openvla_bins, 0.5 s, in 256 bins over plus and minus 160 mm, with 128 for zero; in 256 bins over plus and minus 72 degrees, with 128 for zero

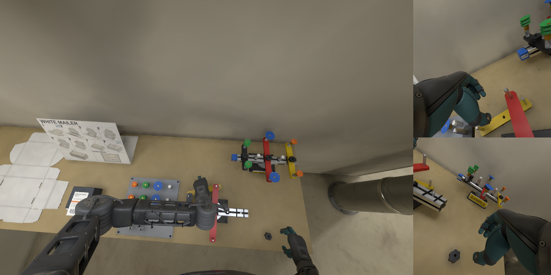R 346 459 674, 0 40 92, 20 -90 39, 43, tips 14 18 124, 24 76 126, 6 76 126, -10 40 66. L -15 256 756, -1 40 92, 23 89 -39, 40, tips 15 -20 124, 23 -74 125, 6 -76 125, -10 -40 66. Base. Camera 1796, 0 -40 -92

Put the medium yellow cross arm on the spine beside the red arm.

128 128 128 128 128 128 114 128 128 128 128 128 128 128 128 128 128 128 128 128 150 176 128 128 128 115 127 140 130 129 122 129 128 124 129 128 129 130 128 128 128
